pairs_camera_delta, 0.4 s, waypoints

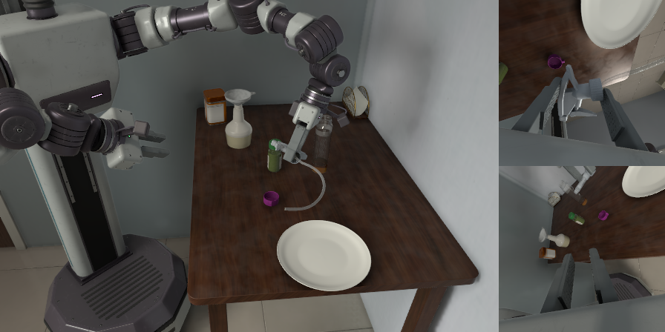R -182 -42 836, 58 9 81, 29 91 -31, 25. L 105 -27 959, -34 87 36, -34 25 -91, 64. Camera 1471, 0 -82 -57

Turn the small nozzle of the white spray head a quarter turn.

R: position x=+42 y=-8 z=-16 rotation rx=+5.1 ry=+3.3 rz=+10.1 | L: position x=-28 y=-10 z=-45 rotation rx=+0.6 ry=-17.5 rz=-3.8 grip=-9
